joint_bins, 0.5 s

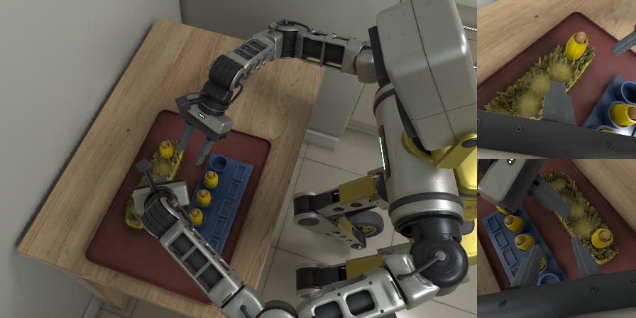R joints 70 34 -55 104 -109 79 10, 510 -53 873, 38 48 -79, 78 -63 0, 44. L joints 74 24 -68 72 -83 61 -37, 578 -2 823, 18 -70 -69, -97 -24 -1, 0. Torso joints 240. Base. Camera 398 430 1725, 0 -48 -88, -100 -3 2

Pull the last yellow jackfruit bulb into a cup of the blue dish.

133 124 136 66 156 119 53 103 128 128 128 128 128 128 128 0 128 128 128 128
